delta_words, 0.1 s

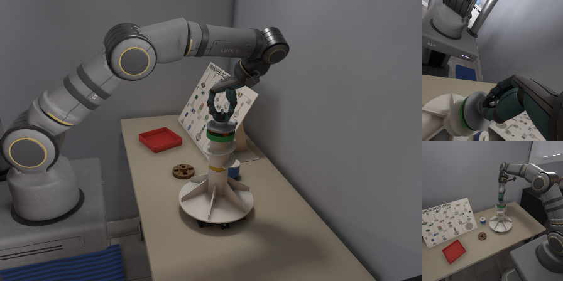R 44 350 804, 1 100 -1, -89 1 45, 21, tips 14 22 104, 18 55 105, 3 56 106. Base. Camera 657, 2 47 88, 100 -5 0

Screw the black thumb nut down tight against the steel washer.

R left 1 up 1 away 1 cw 36 close 15t499513496i499494498m501494498 B500500500
